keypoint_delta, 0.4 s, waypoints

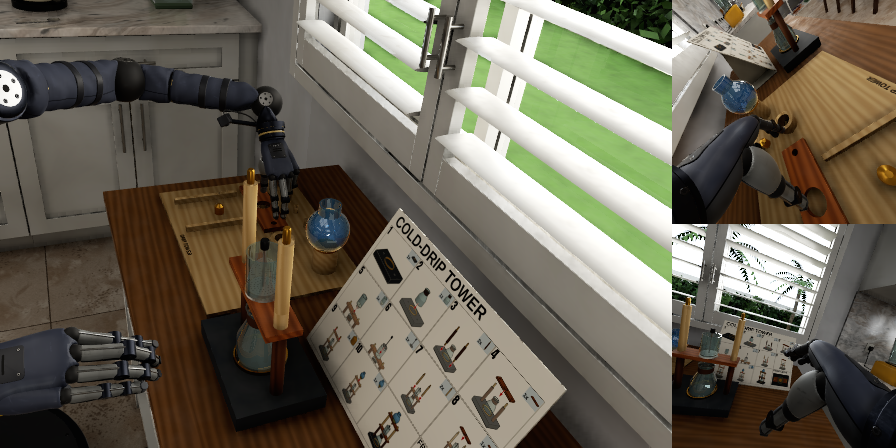R -200 521 469, 48 73 49, 82 -57 5, 96, tips 15 -12 123, 21 106 124, 4 106 125, -13 107 122, -28 104 102. L -73 734 1200, 0 100 0, -40 0 92, 96, tips 15 11 123, 24 -104 125, 6 -104 125, -10 -40 66, -22 -39 59. Base. Camera 1562, 6 55 84, 99 -10 0

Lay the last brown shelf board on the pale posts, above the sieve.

R500500500 L501541500503498491491501515t500492501i500509501m500508499r500500500l500500500 B500500500
